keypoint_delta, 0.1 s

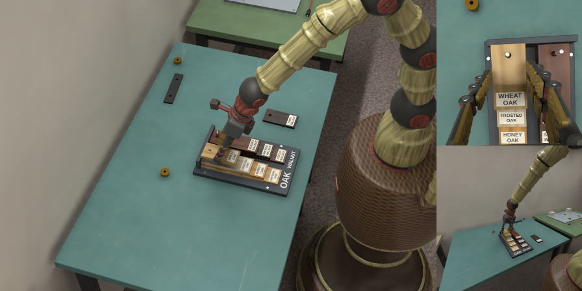R -5 1401 1193, -33 94 7, 30 3 95, 56. Base. Camera 1487, -1 76 65, 100 1 0

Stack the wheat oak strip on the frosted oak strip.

R496510498508504513502500495
